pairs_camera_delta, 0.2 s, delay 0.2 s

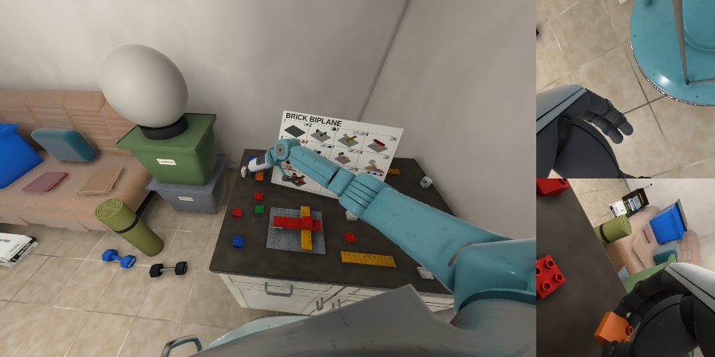R -37 -16 762, 2 36 93, -100 -4 4, 25, tips 15 28 124, 23 67 125, 5 68 125. L -245 828 517, 11 99 6, 21 4 -98, 52, tips 15 -13 124, 21 -80 125, 4 -80 125. Base. Head -14 47. Camera 1501, 0 -68 -73

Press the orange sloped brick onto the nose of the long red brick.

R: position x=+31 y=-8 z=-60 rotation rx=+0.0 ry=-12.0 rz=-12.8 grip=-15 thumb thumb_x=+4 thumb_y=+36 thumb_z=-15 index index_x=-3 index_y=-24 index_z=-9 middle middle_x=+0 middle_y=-14 middle_z=-5 | L: position x=+0 y=+0 z=+0 thumb thumb_x=-1 thumb_y=+0 thumb_z=+0 index index_x=+0 index_y=+0 index_z=+0 middle middle_x=+0 middle_y=+0 middle_z=+0 | base forward=+0 left=+0 turn_left=+0.0
